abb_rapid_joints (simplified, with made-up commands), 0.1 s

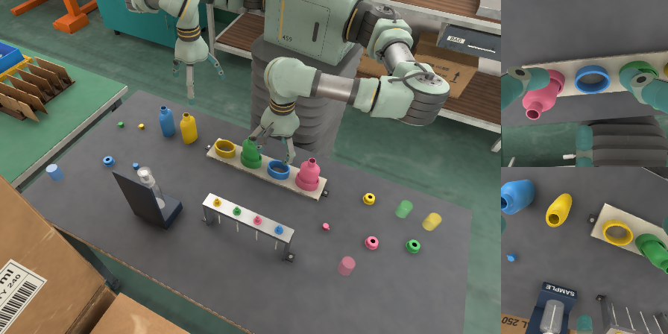R joints 96 41 -75 118 -125 132 121, 418 -179 258, 0 0 -100, 0 100 0, 142, tips 0 -82 147, 71 41 147, -71 41 147. L joints 99 35 -91 108 -118 111 -21, 466 138 203, 0 0 -100, 53 -85 0, 71, tips 0 44 146, 38 -22 146, -38 -22 146. Torso joints 411. Base. Camera 993 394 861, -52 -34 -79, -56 83 1
T_ROB_R: MoveAbsJ [95.6,40.7,-75.0,117.9,-125.3,131.6,121.3], v10, fine, tool0;
T_ROB_R: g_MoveTo 142.1;
T_ROB_R: Set_thumb [0.0,-81.8,146.7];
T_ROB_R: Set_index [70.7,40.8,146.7];
T_ROB_R: Set_middle [-70.7,40.8,146.7];
T_ROB_L: MoveAbsJ [98.7,34.7,-91.4,108.5,-118.2,110.8,-20.5], v10, fine, tool0;
T_ROB_L: g_MoveTo 71.2;
T_ROB_L: Set_thumb [0.0,43.7,146.4];
T_ROB_L: Set_index [37.8,-21.5,146.2];
T_ROB_L: Set_middle [-37.7,-21.9,146.2];
Set_torso [410.7];
Set_base [0.0,0.0,0.0];

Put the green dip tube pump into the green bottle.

T_ROB_R: MoveAbsJ [95.7,40.4,-74.9,118.1,-125.4,131.7,121.7], v200, fine, tool0;
T_ROB_L: MoveAbsJ [98.7,35.0,-91.3,108.8,-118.2,110.8,-20.4], v40, fine, tool0;
T_ROB_L: g_MoveTo 71.3;
T_ROB_L: Set_thumb [0.0,43.3,146.3];
T_ROB_L: Set_index [37.8,-22.0,146.0];
T_ROB_L: Set_middle [-38.3,-21.5,146.0];
Set_base [18.9,-37.7,4.3];
